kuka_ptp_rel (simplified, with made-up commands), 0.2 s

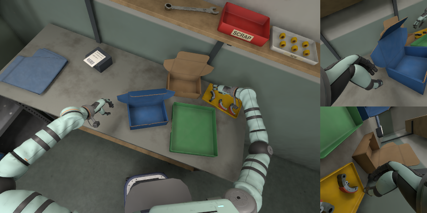R joints 50 62 -27 58 115 -63 -60, 647 -443 946, 43 -15 -89, 53 84 11, 28, tips 13 19 105, 18 59 106, 3 60 105. L joints 73 81 -72 107 106 -30 31, 538 207 1000, 0 -45 -89, -92 34 -17, 24, tips 13 -21 105, 18 -57 105, 3 -58 105. Torso joints 249. Base. Camera 211 107 1757, 39 -19 -90, -13 -98 15

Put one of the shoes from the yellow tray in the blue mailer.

R: PTP_REL {A1 0.69, A2 -1.64, A3 0.40, A4 -3.24, A5 0.71, A6 -2.04, A7 -5.34}
